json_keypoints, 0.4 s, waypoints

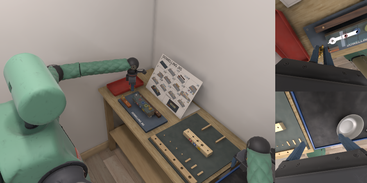R 811 -332 200, 0 0 -100, 0 -100 0, 110. L 747 564 120, -1 0 -100, -55 -84 1, 16. Camera 71 -575 1210, 41 65 -65, 85 -53 1
{"right": {"points": [810.8, -331.5, 319.9, 810.7, -266.8, 199.8, 810.6, -396.8, 200.0]}, "left": {"points": [748.0, 564.1, 239.8, 737.5, 548.8, 119.9, 757.0, 578.7, 119.7]}}

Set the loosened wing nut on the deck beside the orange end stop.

{"right": {"points": [811.0, -331.5, 319.6, 811.0, -266.8, 199.5, 810.9, -396.8, 199.8]}, "left": {"points": [745.7, 585.9, 177.0, 739.7, 577.2, 57.1, 750.8, 594.1, 57.0]}}
